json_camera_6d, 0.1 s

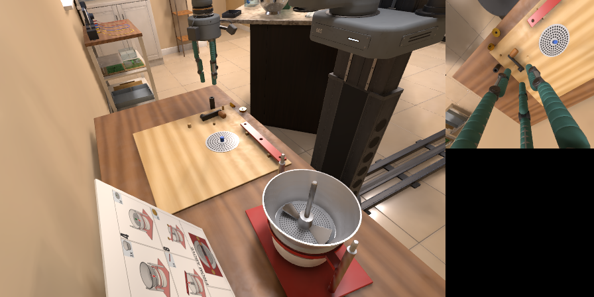R -44 -253 867, 8 78 62, 47 52 -71, 41. Camera 533, -7 -77 -63
{"arm": {"position": [-0.044, -0.253, 0.867], "rotation": [0.879, -0.348, 0.327, 0.472, 0.522, -0.711], "gripper": 0.041}}

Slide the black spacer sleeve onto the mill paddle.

{"arm": {"position": [-0.048, -0.262, 0.918], "rotation": [0.885, -0.340, 0.318, 0.460, 0.534, -0.710], "gripper": 0.041}}
